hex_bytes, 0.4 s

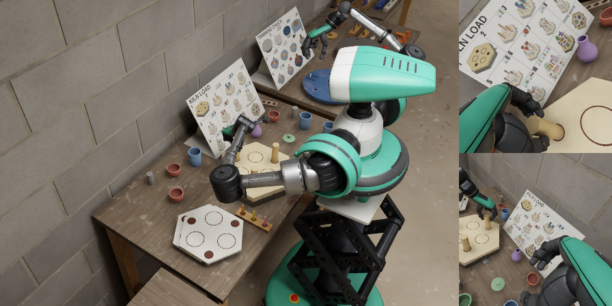R 350 933 1588, -3 94 -34, -100 0 8, 42, tips 15 18 124, 24 75 125, 6 75 126, -10 41 66, -22 39 59. L 17 1187 1308, 1 100 0, 43 -1 -90, 26, tips 15 -23 125, 24 -64 126, 6 -64 126, -10 -42 56, -22 -42 51. Base. Camera 1322, -1 68 73, 100 1 0

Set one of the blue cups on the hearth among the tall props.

8008008008008008009028008008008008008008008008008008008008008008008008008008008008008B17FF8437F57F376A8018007707F580380C86A80882984F800800800
